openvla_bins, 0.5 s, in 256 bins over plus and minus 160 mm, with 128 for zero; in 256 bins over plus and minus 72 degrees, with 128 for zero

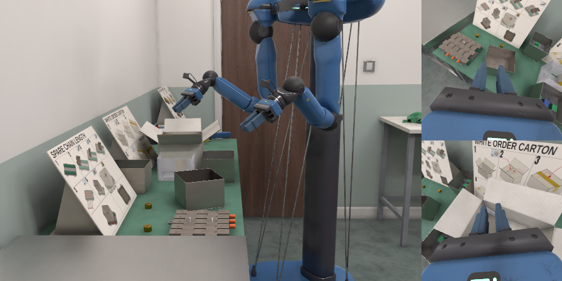R -151 -142 1988, -67 66 -34, -56 -16 81, 19. L 122 -45 1493, -75 63 -19, -38 -17 91, 25. Base. Camera 512, -1 -98 -19

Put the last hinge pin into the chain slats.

128 128 128 128 128 128 52 128 128 128 128 128 128 67 65 65 133
